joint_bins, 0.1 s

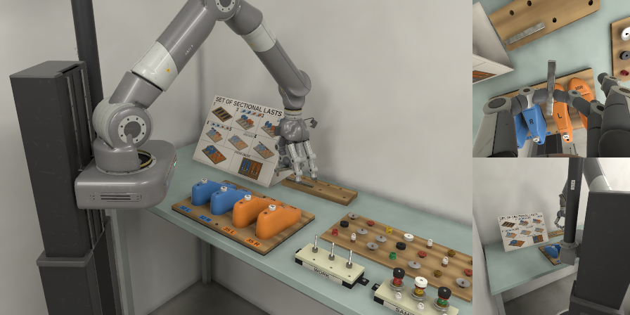R joints -35 38 1 99 -13 50 85, 519 334 144, 0 1 -100, 47 -88 0, 6, tips 0 -17 158, 30 95 176, 0 13 160, -30 94 176. Torso joints 863. Base. Camera 346 -962 709, -1 92 -38, 100 1 1

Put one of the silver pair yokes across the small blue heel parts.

130 121 134 141 124 121 110 0 128 128 128 128 128 128 128 128 128 128 128 128 128 128 128 128
